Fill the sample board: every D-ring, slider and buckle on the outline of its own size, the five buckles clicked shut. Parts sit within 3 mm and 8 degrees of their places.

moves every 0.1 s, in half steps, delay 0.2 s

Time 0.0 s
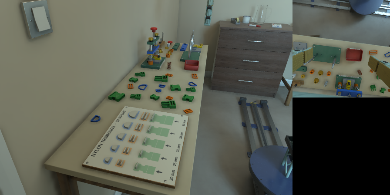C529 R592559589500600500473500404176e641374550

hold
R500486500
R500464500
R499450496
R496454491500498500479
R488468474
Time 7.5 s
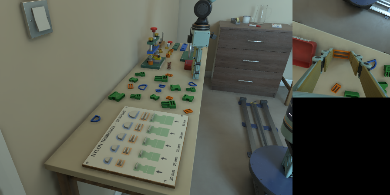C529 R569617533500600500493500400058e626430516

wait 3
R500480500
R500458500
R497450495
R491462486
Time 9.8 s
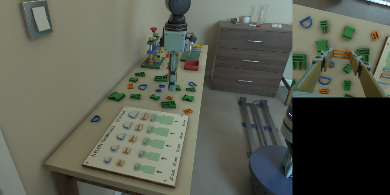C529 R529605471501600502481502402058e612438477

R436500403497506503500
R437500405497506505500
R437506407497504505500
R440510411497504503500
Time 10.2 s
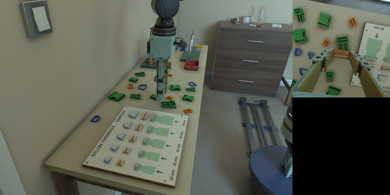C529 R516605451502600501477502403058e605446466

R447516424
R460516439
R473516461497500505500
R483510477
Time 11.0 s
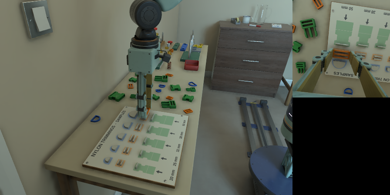C529 R500609426500600501474501404058e595461452

R500508502
R501516504
R500520502
R500518500
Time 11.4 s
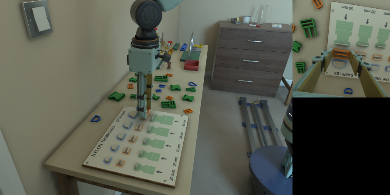C529 R500610426500600500474500404058e596461452

R500514500
R500510500
R500506500
R500502500500500500510
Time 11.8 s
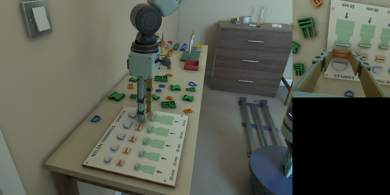C529 R500614426500600501474501404058e594462452

R500502500500500500507
hold
hold
R500500500
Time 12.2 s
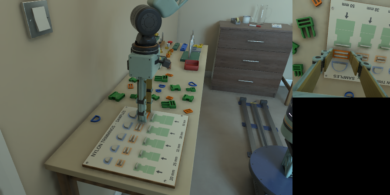C529 R500614426500600500474500404058e594463452

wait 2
R500484500
R500466502
R499460506
R495468515500498500492
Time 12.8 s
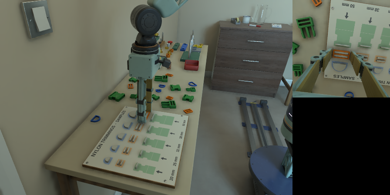C529 R500614426500600500474500404065e594462452

R490480537500494500500
R484486559500490500500
R478494580500484498500
R474498596500482498500
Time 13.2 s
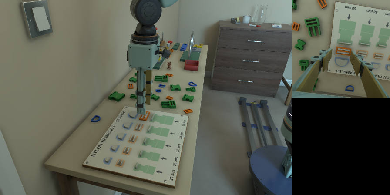C529 R499606430499600500476500403065e596459455

R471500604500480500500
R474500606502480500500
R474502606502482500500
R471502604502482502500
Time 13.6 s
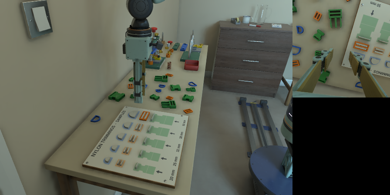C529 R494605449500600499488499401057e593459466

R471500604502480502500
R473500604502480502500
R473504602502484502500
R476510597502486502500
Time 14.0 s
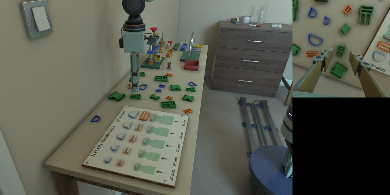C529 R488606471500600499503499400057e590462478

R477516583502490502500
R482518567502494502500
R487514546502498502500
R493512526
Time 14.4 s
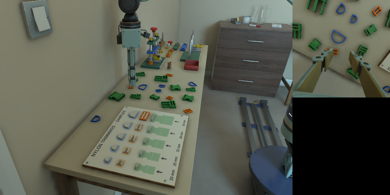C529 R483607491500600499514499401057e586467490

R496508511
hold
hold
hold
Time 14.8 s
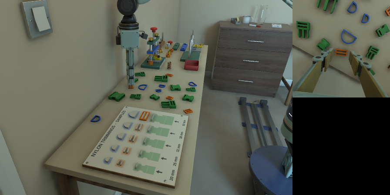C529 R481610498500600499515499401057e585470494

R500512498
R500526498
R500532498
R502524498
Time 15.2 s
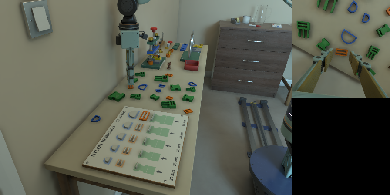C529 R481611498500600500514500401057e584470493

R500516500
R500512500
hold
hold
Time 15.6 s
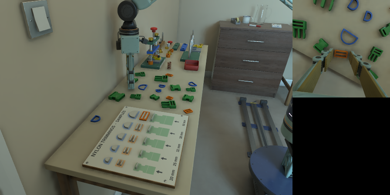C529 R481616498500600500514500401057e583472493

R500500500500500500485
hold
hold
hold
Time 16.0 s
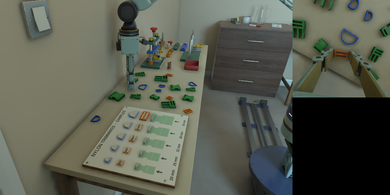C529 R481617498500600500514500401056e583472493

hold
R500500500500500500493
R500500500500500500504
hold
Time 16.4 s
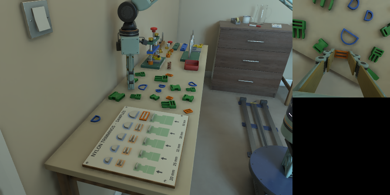C529 R481617498500600500514500401046e583472493

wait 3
R500478500
R500458500
R501448494
R502460483500502500500
R508472459500506498500
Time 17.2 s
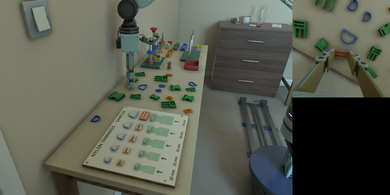C529 R481612498500600500514500401046e584470493

R511482436500510498500
R514494411500512500500
R516496394500514500500
R517498388500516500500
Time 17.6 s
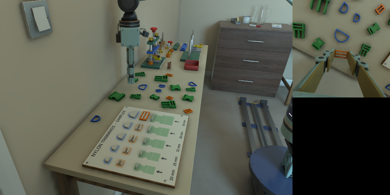C529 R482606490500600500510500401046e587466489

R517500388500516498500
R517502388498516498500
R518500386498516498500
R518500386498516500500
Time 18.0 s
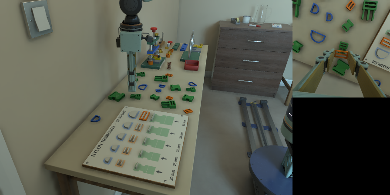C529 R486605467499600501499501400046e589464475

R518500386498516500500
R517500388498516500500
R517502388498516498500
R517504390498514498500
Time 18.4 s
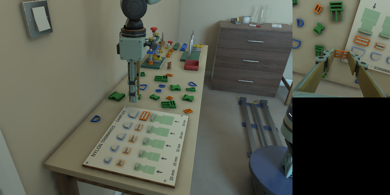C529 R490605443499600501487501401046e591463462

R516508394498512498500
R515512409496510501500
R511516428
R506514454
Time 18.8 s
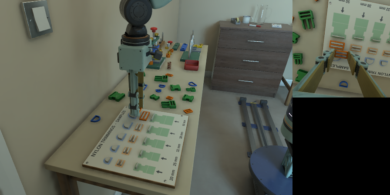C529 R493606420500600502476502403046e593466449

R504510471
hold
R500502498
hold
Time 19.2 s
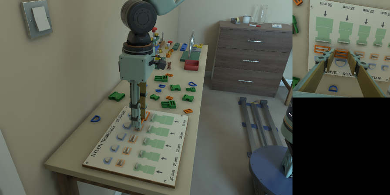C529 R495609408500600501474501403046e593468442

hold
R500508500
R500518500
R500522500
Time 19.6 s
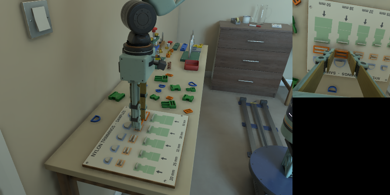C529 R495609408500600500474500403046e593468443

R500518500
R500512500
R500510500
hold
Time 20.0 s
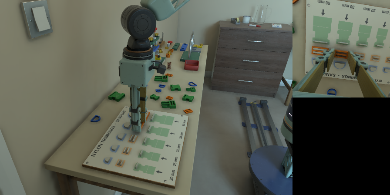C529 R495613408500600500474500403046e592470442

R500502500500500500510
R500502500500500500507
hold
hold
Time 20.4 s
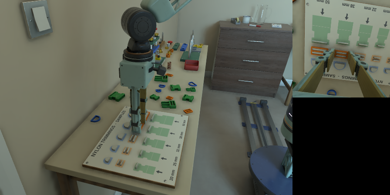C529 R495614408500600500474500403046e591470442

hold
hold
R500484498
R500468500
R503460505
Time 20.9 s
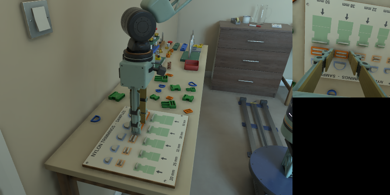C529 R495614408500600500474500403053e591470442

R506468517500496500497
R510480539500488500500
R517484560500482500500
R524492583500476500500
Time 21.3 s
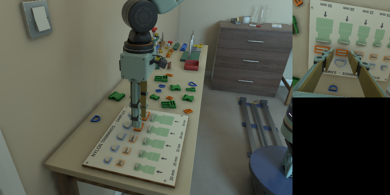C529 R496608409499600500475500403053e594466443

R531498596500470498500
R533500605500468498500
R533500605502468498500
R533498605502468500500
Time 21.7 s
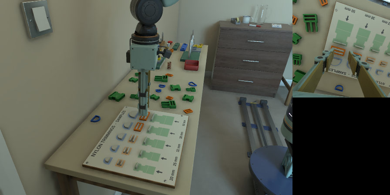C529 R500606426499600499492499400050e597458453

R531498606504468499500
R531500606503468497500
R531500606503470497500
R533500605503470497500
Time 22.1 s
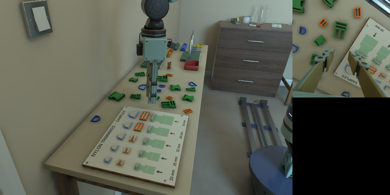C529 R507606448498600499516499401050e601450466

R533498603502468500500
R531500604504468499500
R531500606503468497500
R533502605503468497500
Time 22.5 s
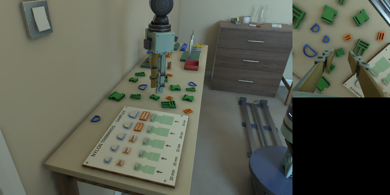C529 R514606470499600499539499408050e605445478

R531500608502470498500
R533498603502470500500
R531500604504468499500
R533500603504468499500
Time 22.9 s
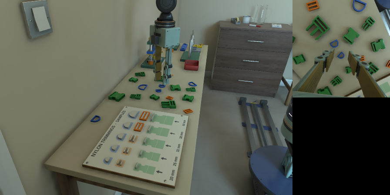C529 R521606493499600498559499419050e608442491

R531500604504470499500
R531504604503472497500
R529508598503476497500
R524514585504484499500
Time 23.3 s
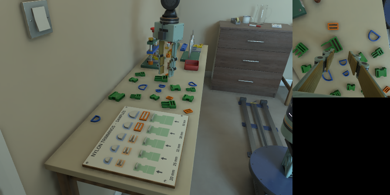C529 R527606515499600499576500435050e612439503

R521518567502492500500
R514516544504496499500
R507514525
R504506509
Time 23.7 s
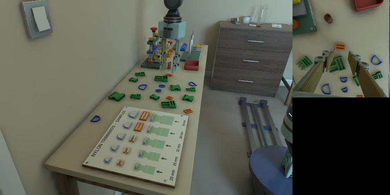C529 R533608533499600498584500446050e614440514

hold
hold
hold
R498512498
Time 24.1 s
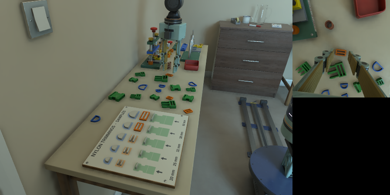C529 R534610536500600500585500447050e613441515

R498526498
R498532498
R500524500
R500514500
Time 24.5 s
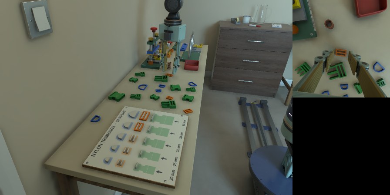C529 R533613536500600500585500447050e612442515

R500510500
hold
hold
R500500500500500500485
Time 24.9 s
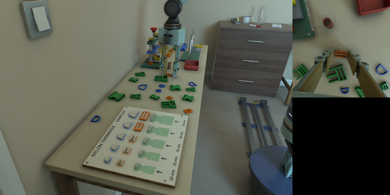C529 R533617536500600500584500446050e610444516

hold
hold
hold
hold
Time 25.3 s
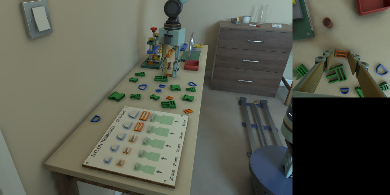C529 R533617536500600500584500447043e609444516

hold
R500478500500500500493
R500458498500500500504
R498450492500502500500
R494462483500504500500
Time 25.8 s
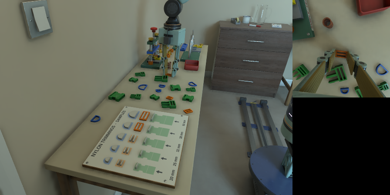C529 R533616536500600500584500446040e610443515

R488474462500510498500
R481482439500516498500
R473492414500522500500
R470496400498526500500
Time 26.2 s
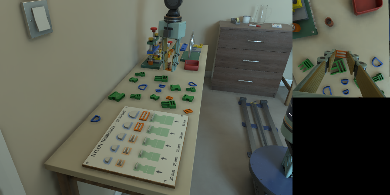C529 R532607532500600500582500443040e614439512

R467500393498530500500
R466500391498530500500
R468502390498528500500
R469500392497528503500
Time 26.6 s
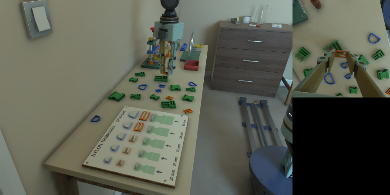C529 R526606512501600501570500429040e611440500

R467502393497528503500
R466500391496528501500
R467502393496528501500
R467500393496530501500
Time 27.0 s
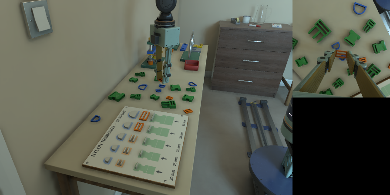C529 R519606489500600501553501415040e607443487

R468500390498530500500
R468502390498528500500
R466500391498528502500
R467502393497528503500
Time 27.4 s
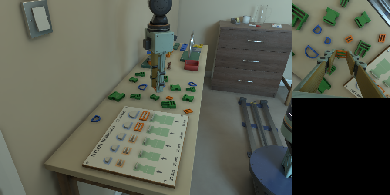C529 R513606466501600501534501406040e603447475

R467500393497528503500
R467502393497530503500
R466502391497530503500
R466502391498528502500
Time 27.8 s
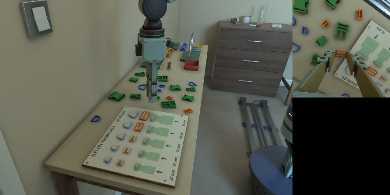C529 R506605443501600501513501401040e600453462

R466500391498528500500
R467500393496528501500
R469506394497526503500
R470510400497522503500
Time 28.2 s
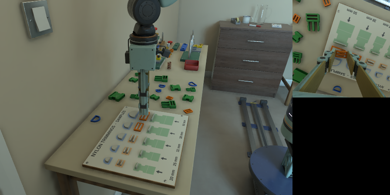C529 R499605420501600501491502400040e595462449

R473514414498514502500
R477516431497508503500
R484516454497504503500
R490510473
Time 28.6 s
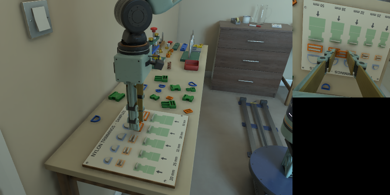C529 R493607399502600501475502403040e591473437

R496506489
hold
hold
hold
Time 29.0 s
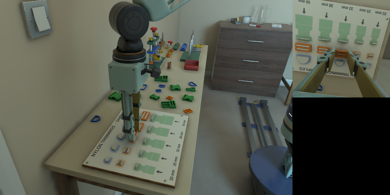C529 R490609392501600500473500404040e590477433

R500508502
R502518502
R502522500
R500516500
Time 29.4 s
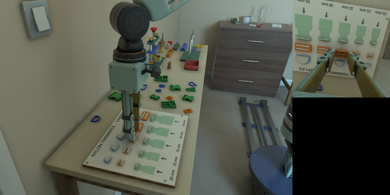C529 R491610392500600500474500404040e590477433

R500512500
R500510500
hold
R500500500500500500510
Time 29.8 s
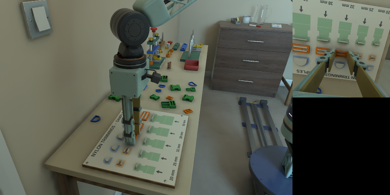C529 R491614392500600500474500404040e589479433

R500500500500500500507
hold
hold
hold
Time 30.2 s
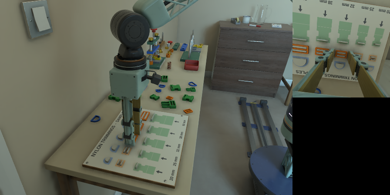C529 R491614392500600500474500404050e589479433

hold
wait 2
R500484500
R500468502
R505460505500502500500
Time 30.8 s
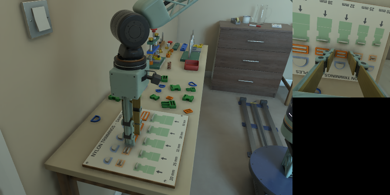C529 R491614392500600500474500404047e589479433

R512468510500506500497
R528480525500514500500
R543484540500524500500
R563492554500534500500
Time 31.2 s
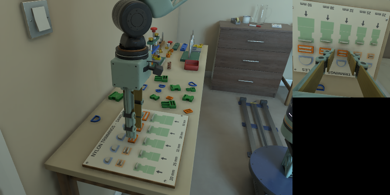C529 R493607394500600500471500404044e591474434

R573496562500540498500
R580498567502542498500
R579498571502542498500
R580498569502542498500
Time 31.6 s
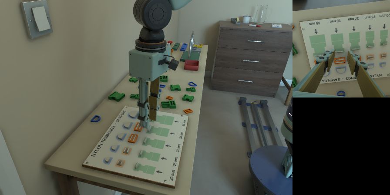C529 R506606405499600499447499415044e599461441

R581498571501542496500
R580500569501542496500
R578500569501542496500
R578504567503538495500
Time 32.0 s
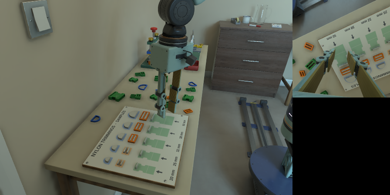C529 R523606420498600499424498435044e609447449

R573508564503532495500
R563514556503522495500
R550518544501514496500
R535518529
